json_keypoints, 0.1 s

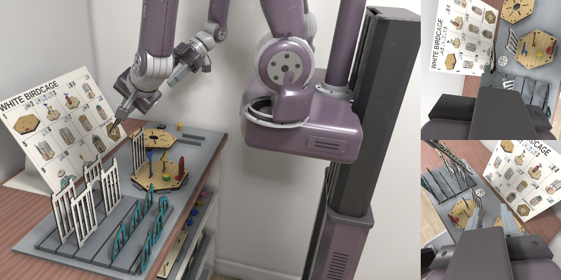R 429 -139 291, 53 60 -60, 84 -49 24, 40. L 428 120 290, 55 -47 -69, -79 -2 -61, 3. Base. Camera 29 847 625, 22 -86 -46, -96 -27 4
{"right": {"points": [365.2, -210.7, 363.6, 403.4, -124.1, 284.0, 453.6, -153.8, 298.5]}, "left": {"points": [362.4, 176.2, 372.5, 419.1, 119.5, 282.5, 437.6, 119.9, 296.8]}, "base": [0.0, 0.0, 0.000]}

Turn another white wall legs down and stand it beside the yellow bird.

{"right": {"points": [367.5, -219.2, 353.4, 396.7, -121.6, 283.3, 449.9, -145.7, 297.6]}, "left": {"points": [366.7, 181.5, 364.0, 418.1, 108.6, 283.1, 434.2, 109.4, 295.0]}}
